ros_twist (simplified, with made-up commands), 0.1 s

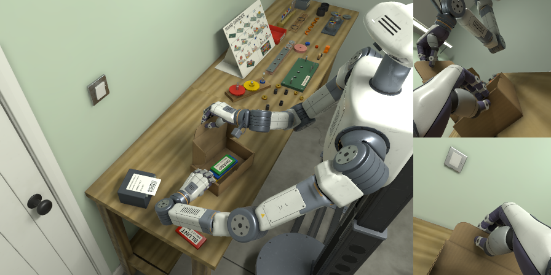R 544 -15 272, 58 0 -82, 78 -30 55, 0, tips 16 39 124, 22 52 125, 4 51 125, -12 51 121, -28 54 110. L 480 96 78, -19 -76 -62, 34 54 -77, 4, tips 15 -37 125, 22 -57 126, 4 -56 126, -12 -56 122, -28 -59 109. Base. Camera 241 815 1136, 23 -64 -73, -93 -36 2

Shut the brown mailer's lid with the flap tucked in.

right_twist: {linear: {x: -0.032, y: 0.003, z: -0.060}, angular: {x: -0.19, y: -0.69, z: 0.02}}
right_gripper: {position: 0.000}
right_thumb: {thumb_x: 0.000, thumb_y: 0.000, thumb_z: 0.000}
right_index: {index_x: 0.000, index_y: 0.000, index_z: 0.000}
right_middle: {middle_x: 0.000, middle_y: 0.000, middle_z: 0.000}
right_ring: {ring_x: 0.000, ring_y: 0.000, ring_z: 0.000}
right_little: {little_x: 0.000, little_y: 0.000, little_z: 0.000}
left_twist: {linear: {x: 0.000, y: 0.000, z: 0.000}, angular: {x: 0.00, y: 0.00, z: 0.00}}
left_gripper: {position: 0.000}
left_thumb: {thumb_x: 0.000, thumb_y: 0.000, thumb_z: 0.000}
left_index: {index_x: 0.000, index_y: 0.000, index_z: 0.000}
left_middle: {middle_x: 0.000, middle_y: 0.000, middle_z: 0.000}
left_ring: {ring_x: 0.000, ring_y: 0.000, ring_z: 0.000}
left_little: {little_x: 0.000, little_y: 0.000, little_z: 0.000}
cmd_vel: {linear: {x: 0.000, y: 0.000}, angular: {z: 0.00}}
